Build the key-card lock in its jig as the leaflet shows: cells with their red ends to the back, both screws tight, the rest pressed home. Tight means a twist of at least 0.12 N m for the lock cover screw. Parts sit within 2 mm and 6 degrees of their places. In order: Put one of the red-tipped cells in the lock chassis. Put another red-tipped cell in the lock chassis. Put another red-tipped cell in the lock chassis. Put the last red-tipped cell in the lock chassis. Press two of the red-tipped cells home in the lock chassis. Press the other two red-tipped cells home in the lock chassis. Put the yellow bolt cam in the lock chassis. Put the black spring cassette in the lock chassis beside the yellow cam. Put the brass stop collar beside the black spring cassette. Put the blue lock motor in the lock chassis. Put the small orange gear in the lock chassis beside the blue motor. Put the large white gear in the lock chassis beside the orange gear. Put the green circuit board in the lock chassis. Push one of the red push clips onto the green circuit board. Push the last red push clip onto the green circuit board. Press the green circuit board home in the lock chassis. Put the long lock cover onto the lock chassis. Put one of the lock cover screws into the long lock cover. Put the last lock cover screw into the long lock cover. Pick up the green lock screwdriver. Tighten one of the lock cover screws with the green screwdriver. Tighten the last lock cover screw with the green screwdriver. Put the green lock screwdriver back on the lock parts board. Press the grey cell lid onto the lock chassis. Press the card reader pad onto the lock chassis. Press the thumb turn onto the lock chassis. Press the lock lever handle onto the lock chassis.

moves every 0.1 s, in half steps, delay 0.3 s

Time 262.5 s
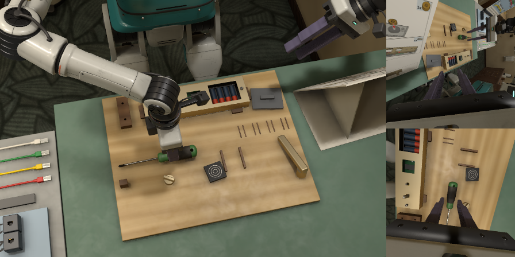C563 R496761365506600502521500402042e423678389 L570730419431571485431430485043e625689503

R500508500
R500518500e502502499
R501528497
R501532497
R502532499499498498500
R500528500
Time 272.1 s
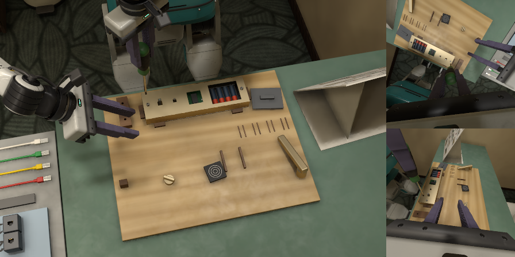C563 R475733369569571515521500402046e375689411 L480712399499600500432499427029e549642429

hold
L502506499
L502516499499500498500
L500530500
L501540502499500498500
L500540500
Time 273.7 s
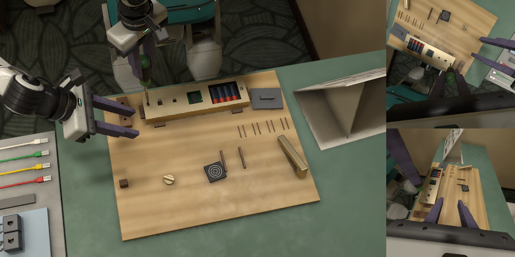C563 R475733369569571515521500402046e375689411 L480724399501600498432499427029e548645427

L500510500500596500500
L500510500502604499500
L500510500502606499500
L500508500502606499500
L500508500503606501500
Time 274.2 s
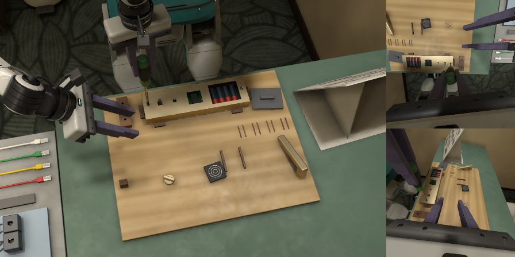C563 R475733369569571515521500402046e375689411 L479724399500600498400500491029e551651423

L500508500503606501500
L500508500502606499500
L501506502502606499500
L501506502502606499500
L501506502503606501500e501522491
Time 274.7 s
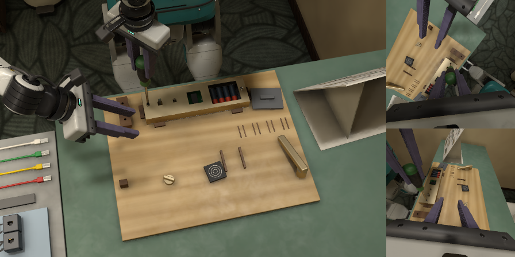C563 R475733369569571515521500402046e375689411 L479724399499600499431500572029e552659420

L501506502502606499500
L501506502502606499500
L501506502502606499500
L501506502502606499500
L501506502502606499500
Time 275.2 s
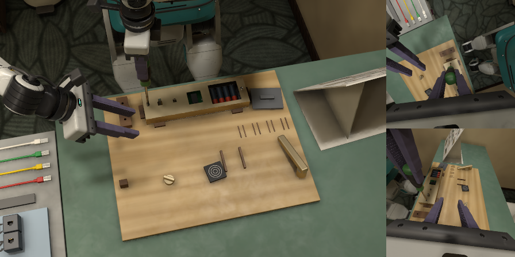C563 R475733369569571515521500402046e375689411 L479724400499600500522500598029e553664417

L501506502502606499500
L503506501502606499500
L503506501502606499500
L502506499502606499500
L500506500502606499500e499492503
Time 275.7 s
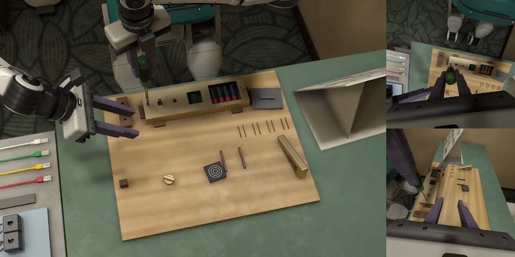C563 R475733369569571515521500402046e375689411 L479724400500600501594500535029e552669416

L500506500502604499500
L501506502502586499500
L501504502502562499500
L500498500502526499500
L502492499502488499500
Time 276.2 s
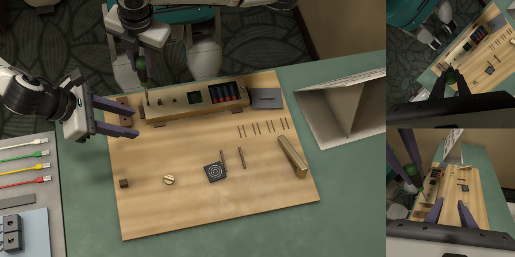C563 R475733369569571515521500402046e375689411 L480724400501600501582499443029e551670416

L502490499500456500500
L501494502500432500500e502480506
L499498503500412500500
L499498498500398500500
L500500500500392500500
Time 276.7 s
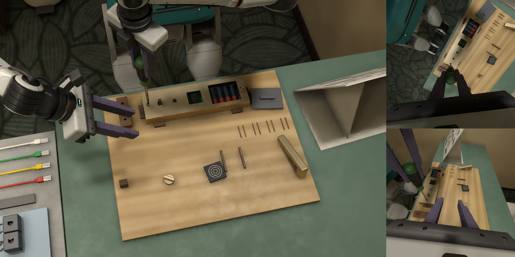C563 R475733369569571515521500402046e375689411 L480723400501600501585499447029e551668416

L500500500500392500500
L498500501500392500500
L497498499498392501500
L500498500498392501500
L500500500501392502500
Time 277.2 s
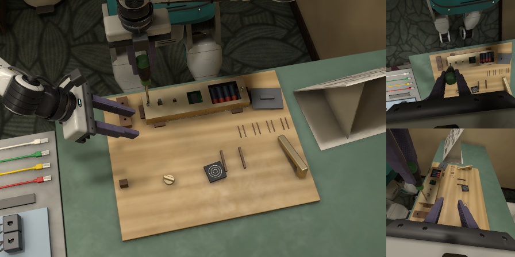C563 R475733369569571515521500402046e375690411 L479723400500600502587499549029e552664418

L500500500501392502500e504472511
L499500498500392500500
L499498498500390500500e498482507
L500500500500390500500
L500500500498392501500
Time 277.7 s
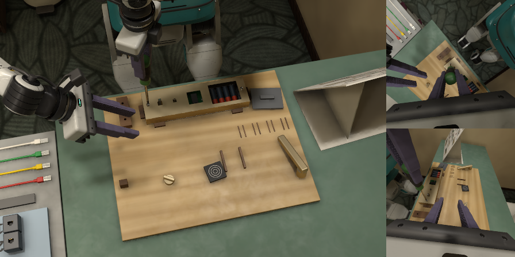C563 R475733369569571515521500402046e375689411 L479723400498600501514499599029e552657420

L500500500498392501500
L502498499500392500500
L501498497500392500500
L499500498500392500500
L500500500500392500500
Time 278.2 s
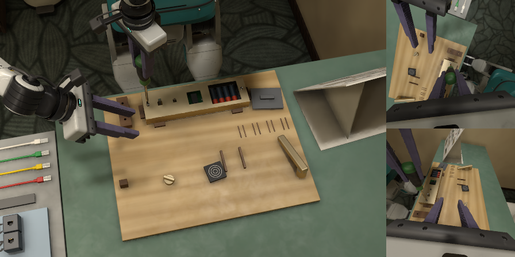C563 R475733369569571515521500402046e375689411 L479723399498600499422500562029e552651423

L500500500500390500500e483466525
L502498499500392500500
L502498499500406500500
L501500502500424500500
L501500502500456500500
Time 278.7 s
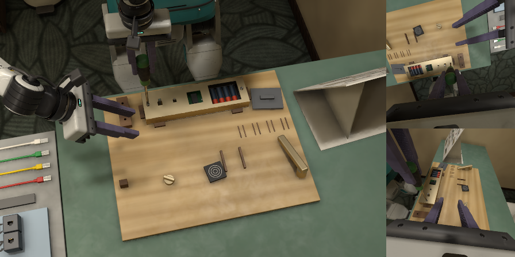C563 R475733369569571515521500402046e375690411 L480723399500600498410500456029e548643429

L500500500499484498500
hold
hold
L500500500
L500502500
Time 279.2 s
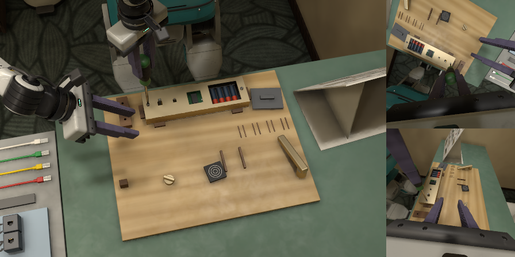C563 R475733369569571515521500402046e375690411 L480723399502600498432500426029e545640431

L500506500501500502500
L500510500
L501508502
L500506500
L500508500
hold
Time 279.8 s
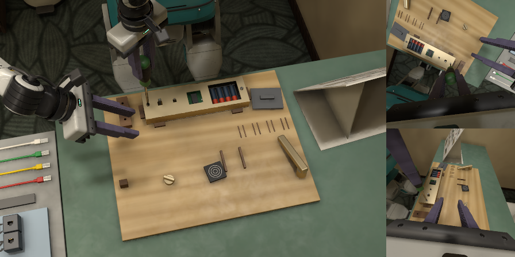C563 R475733369569571515521500402046e375689411 L480724399501600499432499426029e546641431

hold
L500508500500526500500
L500506500500552500500
L500506500500578500500
L500508500500596500500
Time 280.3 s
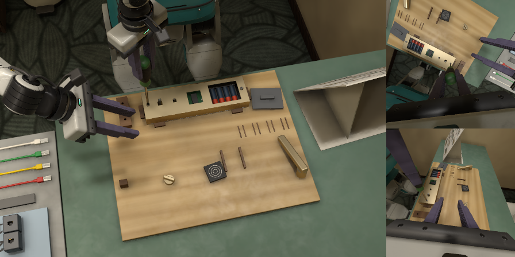C563 R475733369569571515521500402046e375690411 L480724399501600499431499428029e546641430

L498506501500604500500
L498506501501606502500
L500506500501606502500
L498506501501606502500
L498506501500608500500
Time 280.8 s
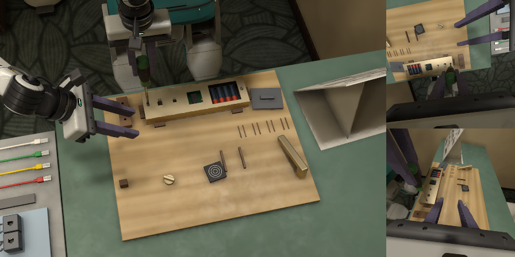C563 R475733369569571515521500402046e375690411 L479724399500600498400500501029e550648425

L498506501502608499500e506528485
L498506501503606501500
L500506500503606501500
L499506503501606502500
L499506503501606502500
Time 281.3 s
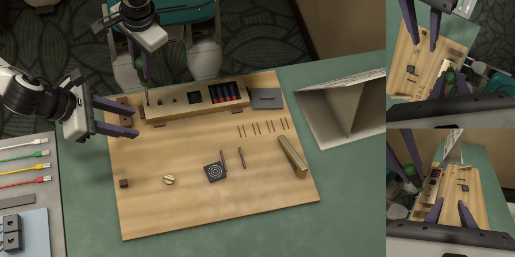C563 R475733369569571515521500402046e375689411 L479724399499600499455500589029e552656421

L499506503503606501500
L500506500502606499500
L501506502502606499500
L501506502503606501500e497518492
L501506502502608499500
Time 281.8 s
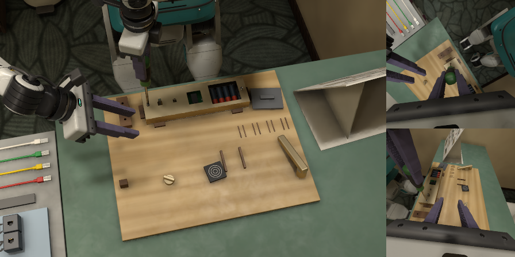C563 R475733369569571515521500402046e375690411 L479724400499600501541500591029e553663418

L501506502500608500500
L501506502500606500500
L500506500502606499500
L500506500502606499500
L500506500500604500500
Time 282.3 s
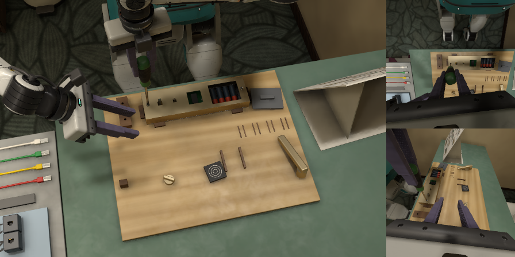C563 R475733369569571515521500402046e375689411 L480724400500600501600500506029e552667416

L500506500500586500500
L500504500500562500500
L500498500502526499500
L500490500500488500500
L501490502500456500500
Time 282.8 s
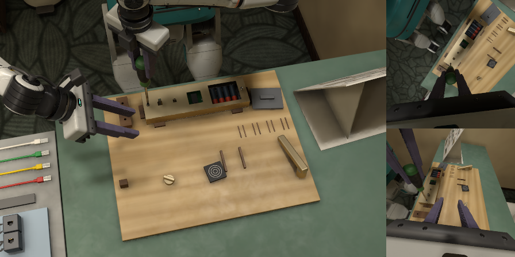C563 R475733369569571515521500402046e375689411 L480724400501600500572499430029e551671415

L501494502500432500500
L500498500500412500500
L497500499501398502500
L498500501501392502500e506480506
L500500500502392499500
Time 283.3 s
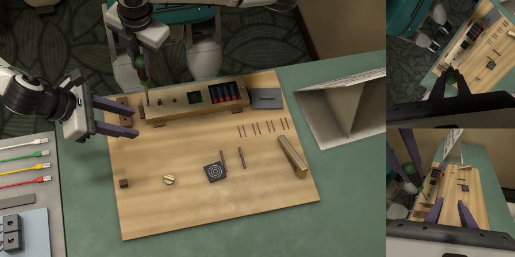C563 R475733369569571515521500402046e375689411 L480723400501600501592499461029e551669416

L498498501500392500500
L498500501500392500500
L500500500501392502500
L499500498501392502500
L499498498500392500500
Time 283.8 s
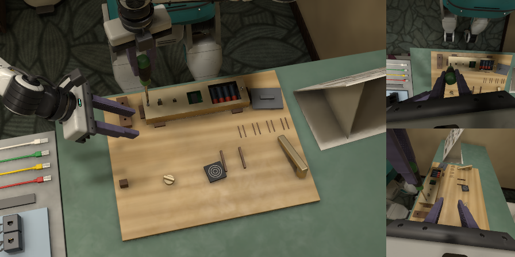C563 R475733369569571515521500402046e375689411 L479723400499600501582500558029e552664418

L500498500500392500500e498468513
L500500500500392500500
L500500500500390500500
L499500498500390500500
L499498498500392500500
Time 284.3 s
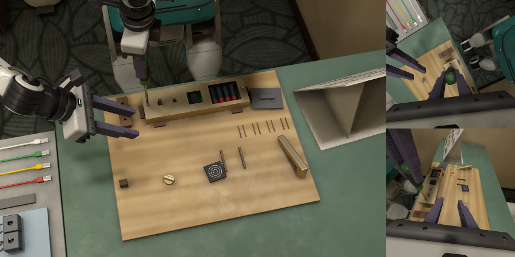C563 R475733369569571515521500402046e375690411 L479723400498600500483500599029e553657420

L502498499500392500500
L502500499500392500500
L500500500500392500500e488466521
L500498500500392500500
L500498500500392500500
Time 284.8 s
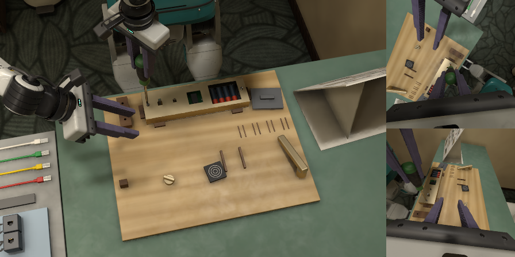C563 R475733369569571515521500402046e375690411 L479723399499600499407499536029e551650424

L502500499500394500500
L502500499500404500500
L500500500500422500500
L500500500500456500500
L500500500500486500500
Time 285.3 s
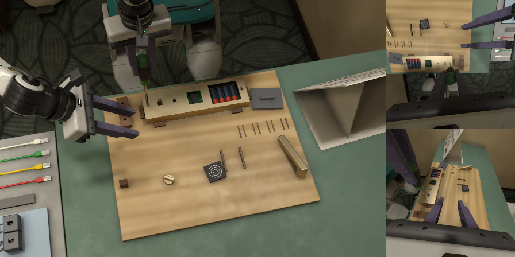C563 R475733369569571515521500402046e375690411 L479723399500600498414499449029e547642430

L501498502500498500500
hold
L500500500
L500502500
L500504500
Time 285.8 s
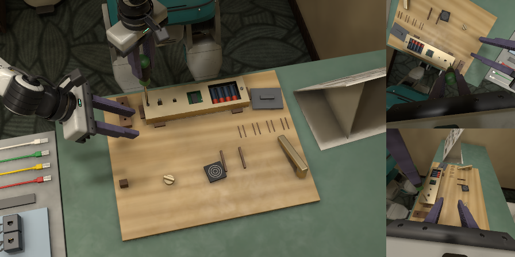C563 R475733369569571515521500402046e375690411 L480723399501600498432499427029e546640431

L500506500500498500500
L500510500
L500508500
L500506500
hold
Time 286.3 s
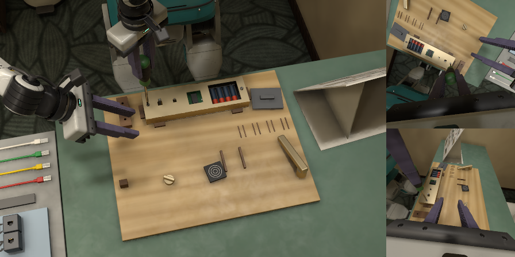C563 R475733369569571515521500402046e375690411 L480724399501600498432499426029e546640431

hold
L500508500502524499500
L500508500502552499500
L500508500500578500500
L500508500501596502500
L500506500503604501500
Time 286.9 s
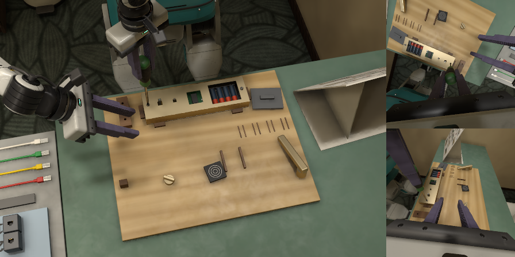C563 R475733369569571515521500402046e375690411 L479724399501600498420500440029e546642429

L500506500503606501500e515528480
L498506501500606500500
L499506503500606500500
L498506501503608501500
L500506500503608501500
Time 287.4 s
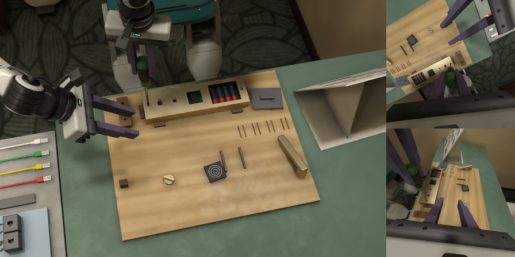C563 R475733369569571515521500402046e375689411 L479724399499600498404500529029e550649425

L501506502503606501500
L501506502503606501500
L501506502503606501500
L501506502503606501500
L499506503502606499500e497522491
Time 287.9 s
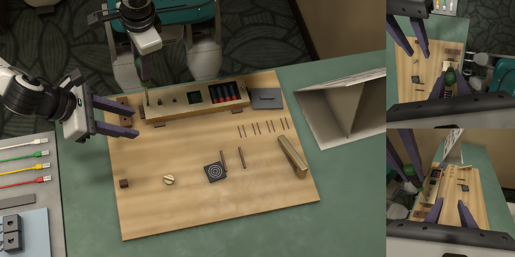C563 R475733369569571515521500402046e375689411 L479724399499600499473500596029e552657420

L499506503502606499500
L501506502502606499500
L501506502503606501500
L501506502503606501500
L501506502502608499500
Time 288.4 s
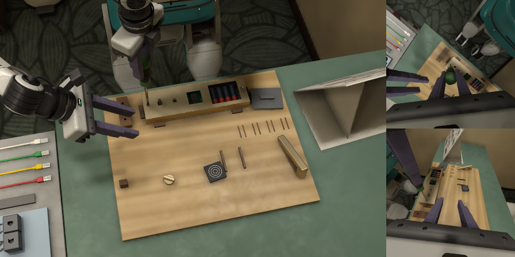C563 R475733369569571515521500402046e375689411 L479724400499600501565500576029e552663418

L501506502502608499500
L501506502502606499500
L503506501502606499500
L503506501502604499500
L502506499502586499500
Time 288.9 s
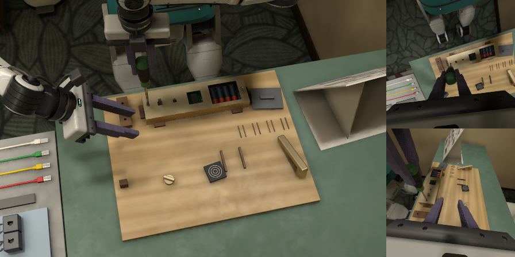C563 R475733369569571515521500402046e375689411 L479724400501600501599499487029e551668416

L500504500502562499500
L500498500502526499500
L501490502502488499500
L501490502500456500500
L501494502500432500500e504482505
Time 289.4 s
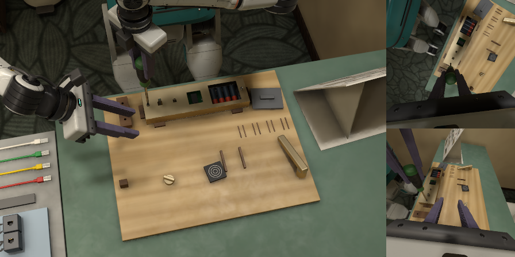C563 R475733369569571515521500402046e375689411 L480724400502600501572499431029e550671415

L500498500500412500500
L499500498500398500500
L499500498500394500500
L498500501501392502500
L498500501500392500500
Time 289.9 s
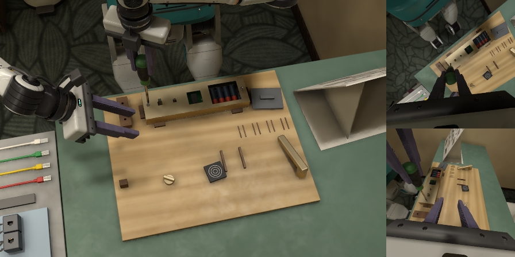C563 R475733369569571515521500402046e375689411 L480723400501600502600499500029e551667416

L500498500500392500500
L498498501500392500500e505476509
L500500500500392500500
L499500498500390500500
L499500498500390500500
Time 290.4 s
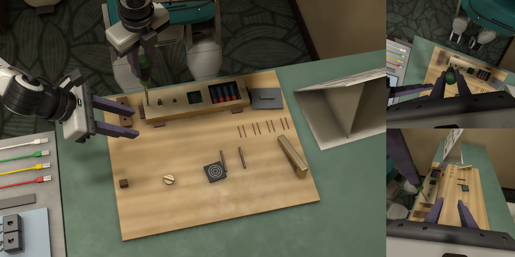C563 R475733369569571515521500402046e375689411 L479723400499600502560499580029e552662418

L500500500500392500500
L500498500498392501500e499466515
L500498500500392500500
L501498497500392500500
L501500497500392500500
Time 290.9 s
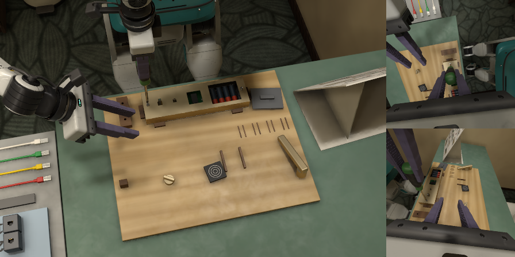C563 R475733369569571515521500402046e375689411 L479723400498600500463499593029e552655421

L500500500500390500500
L500500500500390500500
L502500499499392498500e482466523
L502500499499392498500
L500498500500394500500
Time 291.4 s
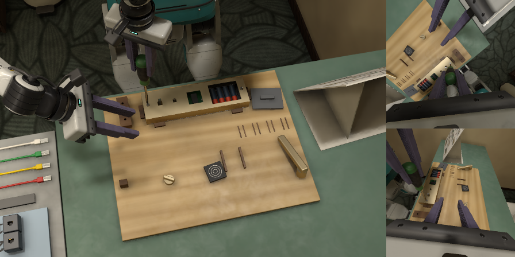C563 R475733369569571515521500402046e375689411 L479723399499600499401499515029e550648425

L500498500500406500500
L503500501500422500500
L501500502500454500500
hold
hold
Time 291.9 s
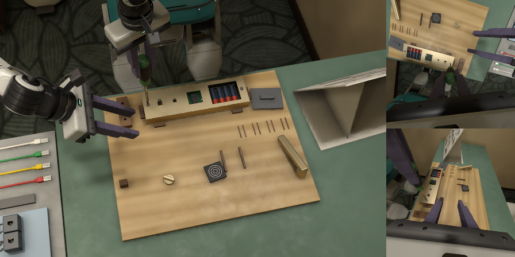C563 R475733369569571515521500402046e375689411 L480723399501600499428500431029e546640431

L500502500
L500504500
L500506500
L501508497
L502508499
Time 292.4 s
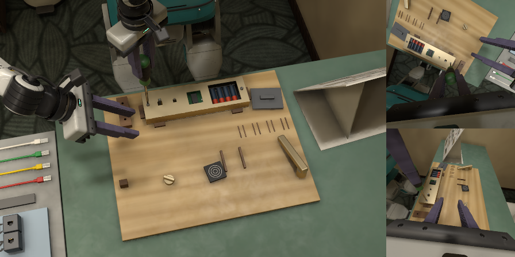C563 R475733369569571515521500402046e375689411 L480724399501600499432500427029e546640431

L500508500
hold
hold
L500508500500524500500
L500508500500552500500
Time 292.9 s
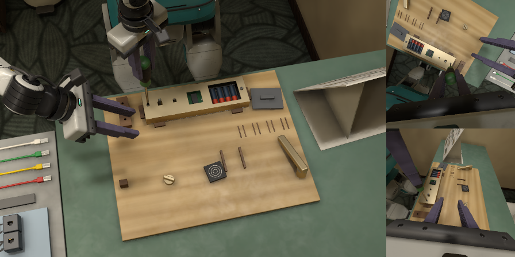C563 R475733369569571515521500402046e375689411 L480724399501600499432500427029e546640431

L500508500500578500500
L500508500500596500500
L500506500500604500500
L499506498502606499500e515528480
L499506498502606499500
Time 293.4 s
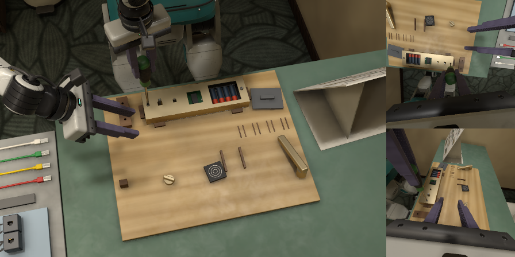C563 R475733369569571515521500402046e375689411 L479724399500600498404500472029e548644428

L500506500500606500500
L500506500501606502500
L500506500503606501500
L498506501502606499500
L499506503500606500500
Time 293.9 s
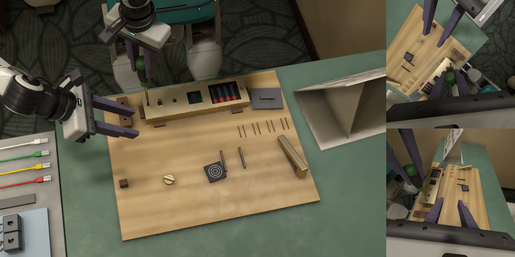C563 R475733369569571515521500402046e375689411 L479724399499600499430500572029e552652423

L501506502501608502500
L500506500503608501500e503526491
L500506500502606499500
L501506502500606500500
L501506502500606500500
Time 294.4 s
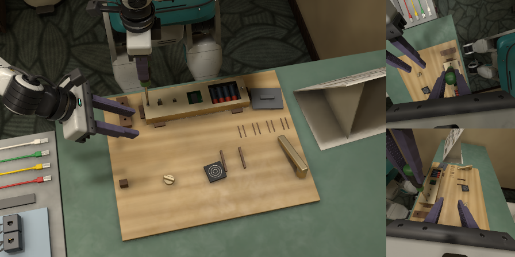C563 R475733369569571515521500402046e375689411 L479724399498600500512500599029e552659419

L501506502502606499500
L500506500502606499500
L503506501502606499500
L503506501502606499500
L503506501502608499500
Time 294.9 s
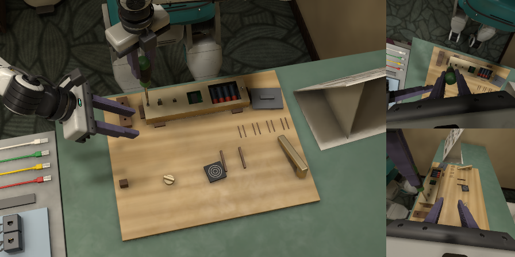C563 R475733369569571515521500402046e375690411 L479725400500600501590500544029e552665417

L500506500502608499500e497510497
L500506500502602499500
L500506500500586500500
L500504500500564500500
L500498500500524500500
